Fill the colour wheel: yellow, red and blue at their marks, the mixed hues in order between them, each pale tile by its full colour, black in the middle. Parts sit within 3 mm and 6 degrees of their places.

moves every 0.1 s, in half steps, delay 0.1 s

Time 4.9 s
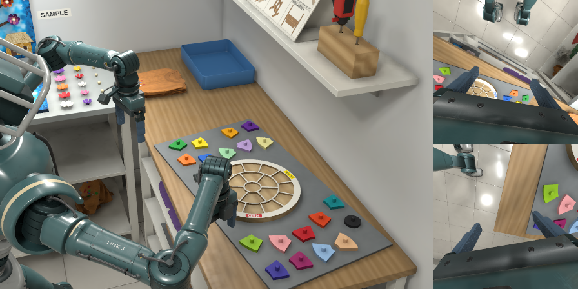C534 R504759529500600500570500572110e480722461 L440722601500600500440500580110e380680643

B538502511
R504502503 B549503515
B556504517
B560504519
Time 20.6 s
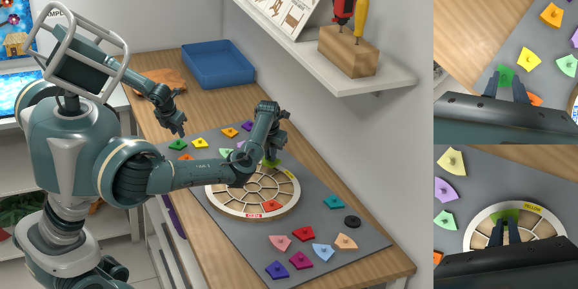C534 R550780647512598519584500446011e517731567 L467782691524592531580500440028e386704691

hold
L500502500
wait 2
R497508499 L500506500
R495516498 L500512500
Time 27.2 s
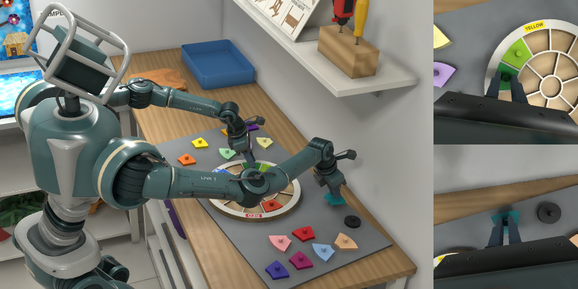C534 R599783606535592516542500409011e525730546 L533786653539592499498500400028e439721657

R458462523496474504500 L496478502
R426478540495458507500 L491472509500498500500
R398492551493442508500e497516486 L471474528502496499500
R380498560494430510500e496518496 L447480547501492497500
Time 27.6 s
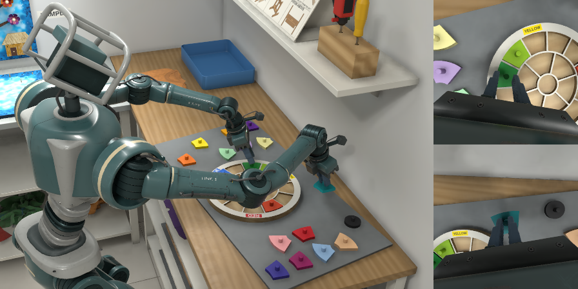C534 R588777612528594521562499421011e526729544 L532782654539592500499500400028e437718659

R374498566496424509500e493518504 L427488564500488496500
R371498567500424509500e492518511 L416496574501488493500e415472581
R370500566505424506500e493516513 L412500578501488493500
R370502566509424504500 L410500579499488494500
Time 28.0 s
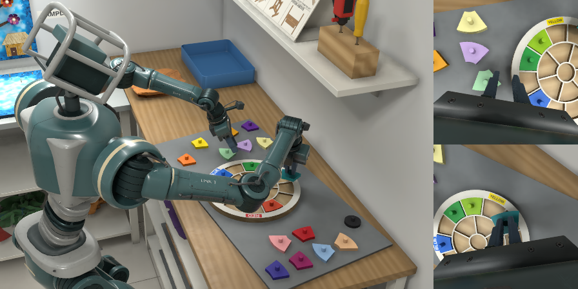C534 R561776627508595529594502466011e524733544 L516779668543590505508501400028e423712675

R372502567513424503500 L410500579499486494500
R374502566516426501500 L413500577499486494500
R383502561518432500500 L418504573500488496500
R397504554518442500500 L429506563500490496500
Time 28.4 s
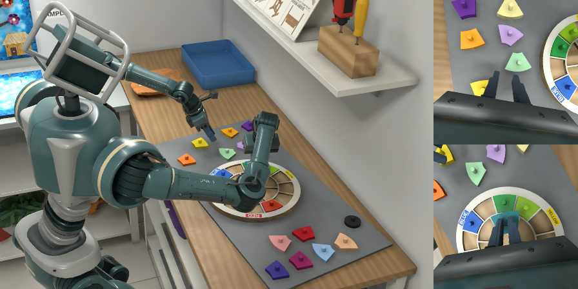C534 R534777641488592537598504521011e522737549 L497779685547588509518500402028e402710687

R429510536513460500500 L450510543
R462514519509478500500 L473512522501496497500
R487512506504492500500 L490510507
R496510502 L497508504
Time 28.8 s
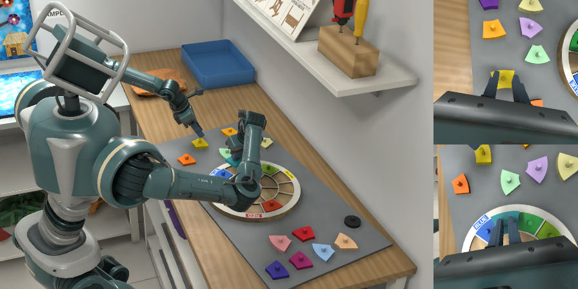C534 R520779648479589541589500546011e519741553 L487782693549586511522500402028e389711691

R500506500500500500500
hold
hold
hold
R500506500 L502506499
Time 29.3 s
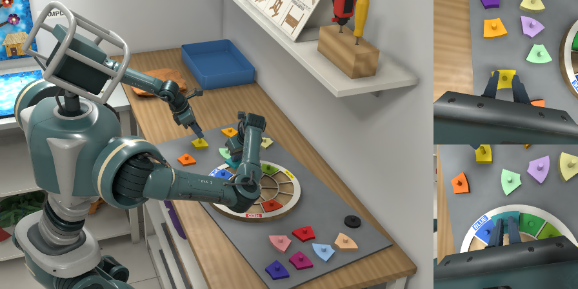C534 R520780648479589541589500546011e519741553 L487782693549586511522500402028e389711691

R500514500 L502512499
R498520501 L500520500
R498520501500502500500 L500524500e508504498
R500518500 L500524500
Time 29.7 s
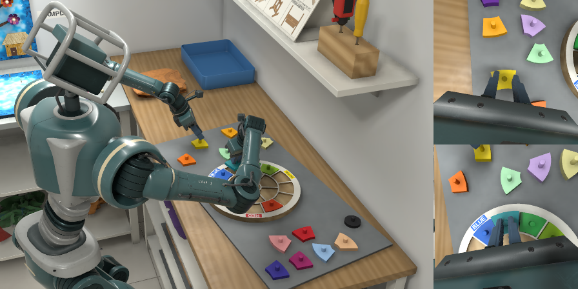C534 R520783648479589541589500546011e518742553 L487785693549586511522500402028e390713691

R501512497 L500520500
R501508497 L499516498
R503504496 L500508500498500501472
R503504496496500497500 L500502500
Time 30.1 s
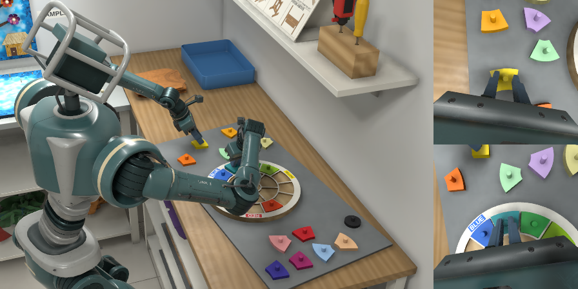C534 R520786648479589541589500546011e518743552 L487789693549586511522500402028e391714691

R500506500494500496500
R500510500491500496500
R498508501491500496500
R501504502494500496500
